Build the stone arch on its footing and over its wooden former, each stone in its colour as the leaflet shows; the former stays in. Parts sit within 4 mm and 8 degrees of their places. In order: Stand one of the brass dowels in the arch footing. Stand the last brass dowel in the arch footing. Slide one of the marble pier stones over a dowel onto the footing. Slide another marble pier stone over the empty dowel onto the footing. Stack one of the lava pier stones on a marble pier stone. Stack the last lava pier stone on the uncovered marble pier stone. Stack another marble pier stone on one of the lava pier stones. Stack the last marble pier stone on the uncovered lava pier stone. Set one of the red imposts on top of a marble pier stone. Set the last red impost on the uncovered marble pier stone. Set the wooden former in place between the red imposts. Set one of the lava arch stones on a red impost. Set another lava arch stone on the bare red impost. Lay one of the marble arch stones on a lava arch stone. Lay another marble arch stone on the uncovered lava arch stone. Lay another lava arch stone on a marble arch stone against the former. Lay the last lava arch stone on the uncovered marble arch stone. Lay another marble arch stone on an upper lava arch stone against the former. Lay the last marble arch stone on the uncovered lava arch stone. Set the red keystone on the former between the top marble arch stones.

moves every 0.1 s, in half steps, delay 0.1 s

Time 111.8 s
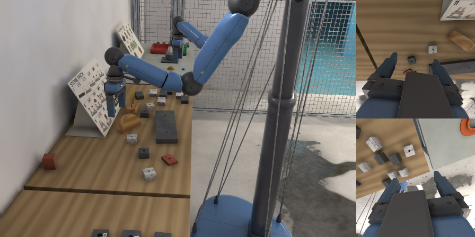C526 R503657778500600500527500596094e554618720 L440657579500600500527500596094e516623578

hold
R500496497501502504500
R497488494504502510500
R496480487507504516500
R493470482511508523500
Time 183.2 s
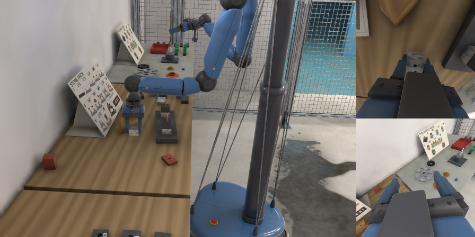C526 R498614793428537559564500577094e592634714 L455690603500600499600500506043e535631612

L578430541
L582440542501500499500
L584454541
L579466539
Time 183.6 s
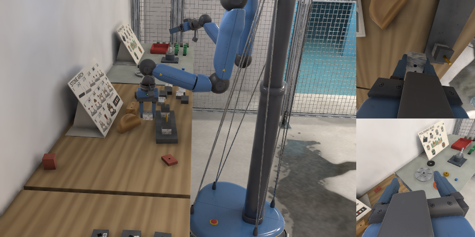C526 R498614793428537559564500577094e592634714 L471675612500600499600500506043e550634614

L569476535
L557484528
L544490521
L530494515
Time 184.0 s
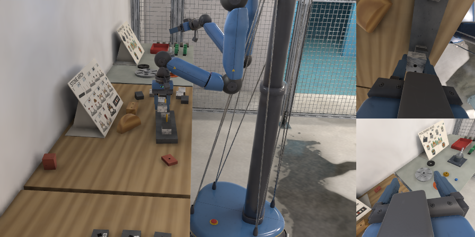C526 R498613793428537559564500577094e592634714 L487669619500600500600500506043e563634614

L514498508
hold
hold
hold
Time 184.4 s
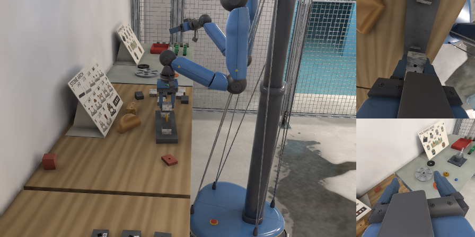C526 R498613793428537559564500577094e592634714 L491668621500600500600500506043e566633613

hold
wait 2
L501502493
L501504484500498500500
L501506482
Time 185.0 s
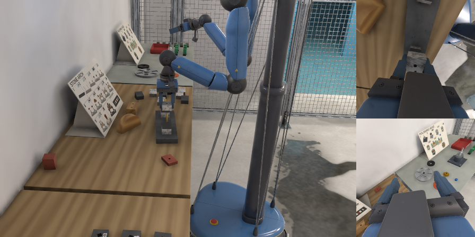C526 R498614793428537559564500577094e592634714 L491669621500600500600500506043e567633613

L501506482
L503506480
L501506482
L500508489499500501500
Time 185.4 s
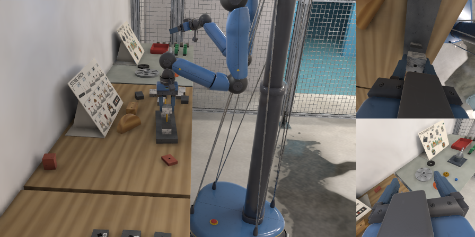C526 R498613793428537559564500577094e592634714 L491670616500600500600500507043e568633614

L500512497
L500514500
L501514501
hold
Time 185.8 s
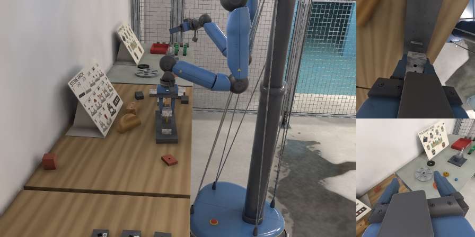C526 R498614793428537559564500577094e592634714 L491673615500600499600500506043e569633614

L501502499
hold
hold
L500508500
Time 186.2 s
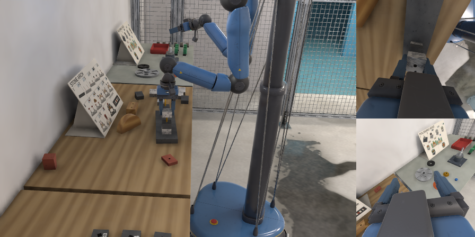C526 R498613793428537559564500577094e592634714 L491674615500600500600500507043e569633614

L500518500
L500526500
L500530500
L499524501
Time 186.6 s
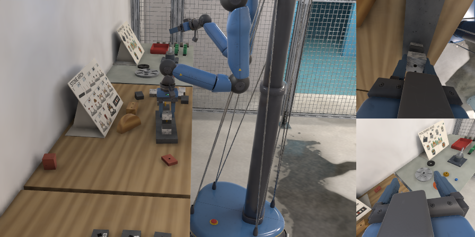C526 R498614793428537559564500577094e592634714 L491678615500600499600500507043e570633614

L500516500501500501519
L500506500
hold
L500500500
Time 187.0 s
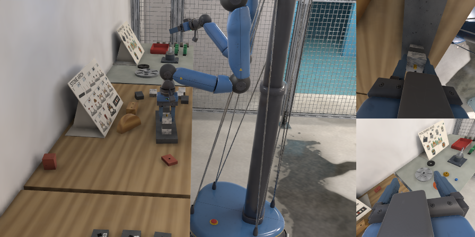C526 R498613793428537559564500577094e592634714 L491682615499600500600501507043e571633614

hold
hold
hold
hold
R497514497497498494468 L500482500
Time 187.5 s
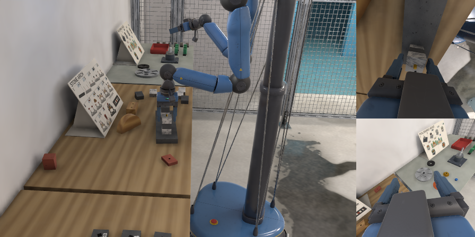C526 R498614793428537559564500577094e592634714 L491682615499600500600501507062e571633614

R496530493494494489500 L497462500501496501500
R493550490491490480500 L484438499503486508500
R490568487489488472500 L470418496506478517500
R489578486486488469500 L459410496509470523500
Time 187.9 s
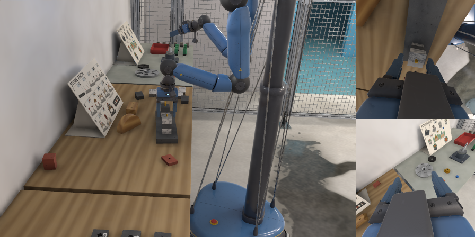C526 R497620792430546554560498580074e591634715 L490674615496600501599504511062e570633614

R489582483486486469500 L452412495510464527500
R489584480486484466500 L450416493511460528500
R490584482484484465500 L450420493514460528500
R491582483486486466500 L449424492516462530500
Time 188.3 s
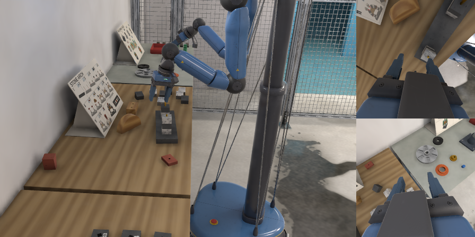C526 R495638788439567541550493586062e587634719 L480655614476597505590521537062e565633615

R493582482484486468500 L449428492516464530500
R491582480483486466500 L450436493517464528500
R490582482486486466500 L449440492520464528500
R491580483486486466500 L449444492521466530500
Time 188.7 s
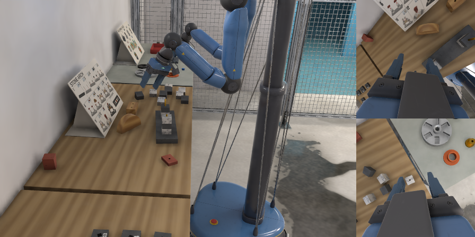C526 R493657784455585526538492592062e580633724 L468639612454588506570532564062e560634615

R494580483484484465500 L449446492521468530500
R494578483486484466500 L452450492524468530500
R494578483484486468500 L453456490524468530500
R494572483486486469500 L453460490524468530500
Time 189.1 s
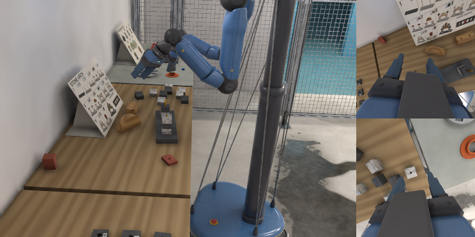C526 R491675781476596512525494597062e570631729 L457627610434575506543531585062e557634614

R496564484489488472500 L453464490526470531500
R497550489490490479500 L453466490526470531500
R499532493493494484500 L455470489527472530500
R499514496 L458476489527474530500
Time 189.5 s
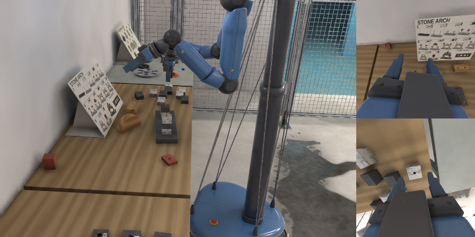C526 R490690777497600502515499599062e560627735 L446619608418557501515520597062e558634614

L463480489524476527500
L473486493518482521500
L482490496511488514500
L492496497506494508500
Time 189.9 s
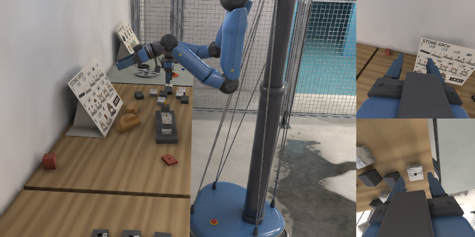C526 R490691777500600500514500599062e558626735 L438614606409541494495503600062e559634615

L497498500
hold
hold
hold
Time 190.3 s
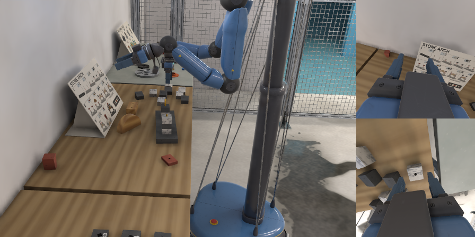C526 R490691777500600500514500599062e558627735 L437614605408538493492500600062e559634614

hold
R501500501
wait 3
R499510501
R497524500
R497536500
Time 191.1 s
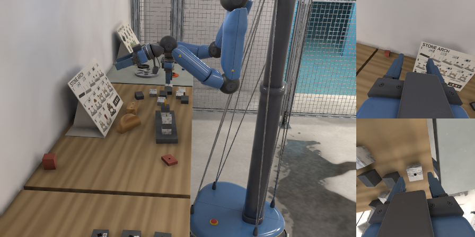C526 R490693777500600500514500599062e558626736 L437614605408538493492500600062e559634614

R500542500
R500538500
R500526500
R500512500
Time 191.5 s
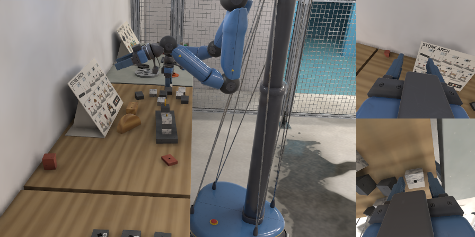C526 R489701777500600500514500599062e556626737 L437614606408538493492500600062e559634614

hold
R500500500
R500500500499500499473
hold
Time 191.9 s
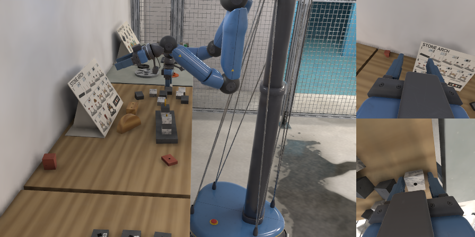C526 R489703777500600500514500599062e556625737 L437614605408538493492500600062e559634614

R500500500
hold
hold
hold
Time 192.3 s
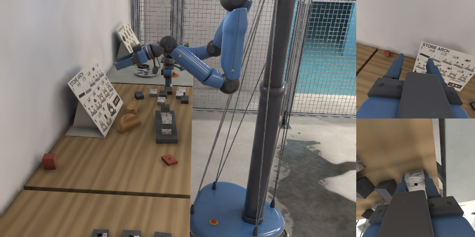C526 R489703777501600500514500599043e555625737 L437614605408538493492500600062e559634614

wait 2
R500486500
R501470499
R508450494
R518438490
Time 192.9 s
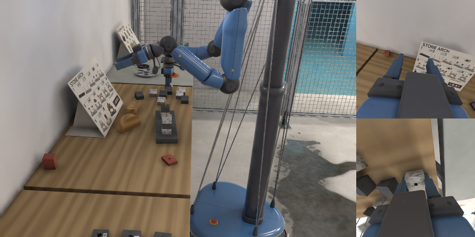C526 R489700777501600500514500599043e556626737 L437614606408538493492500600062e559634614

R528438483
R534442480
R531452480
R528464483
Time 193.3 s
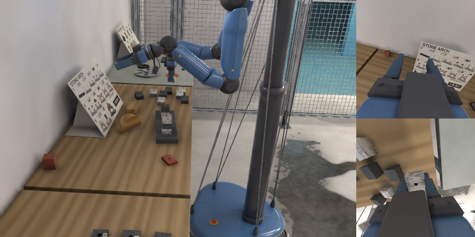C526 R495687774500600500514500599043e563629732 L437614605408538493492500600062e559634614

R521474487
R514480491
R508490494
hold
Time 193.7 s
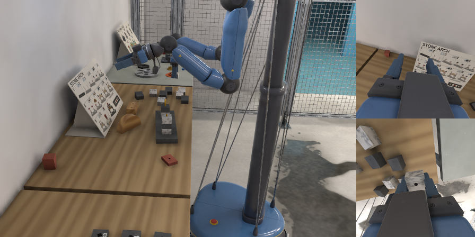C526 R500680771501600500514500599043e567630730 L437614605408538493492500600062e559634614

hold
hold
B501499506
B503499516
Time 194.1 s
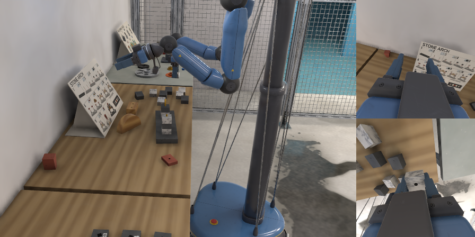C526 R500680771501600500514500599043e568630730 L437614605408538493492500600062e559634614

B506499527
B508499538
B509499548
B511499556
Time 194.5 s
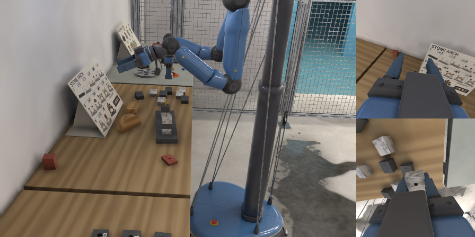C526 R487680763501600500505500600043e560630729 L441614592409537484483500598062e561634613

B513498563
B513498569
B514498574
B515498577
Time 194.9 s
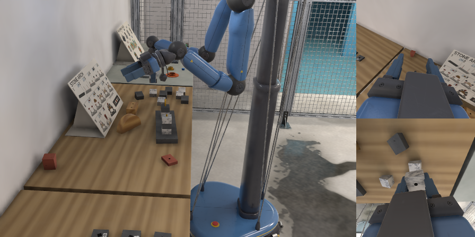C526 R463680742501600500485500599043e542630724 L452614566414538466463500593062e565634610

B515498577
B515499576
B514499573
R500498500499500501500 B513498568
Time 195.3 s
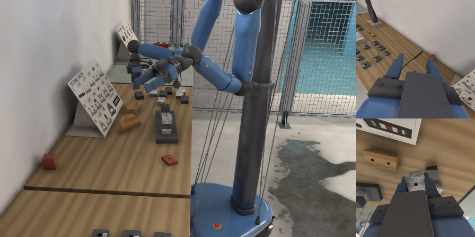C526 R441680712501600500462500592043e523630713 L471614538424538447443500582062e571634608

B512498562
B511499555
B509499546
B507499536
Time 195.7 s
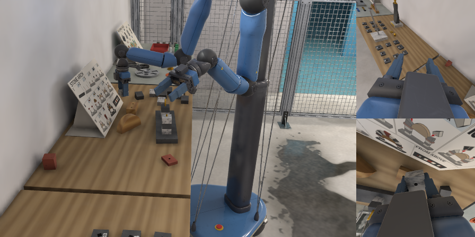C526 R429680686500600500446501584043e509630701 L491614520435538434429500570062e576634607

B505499525
B502499514
hold
hold
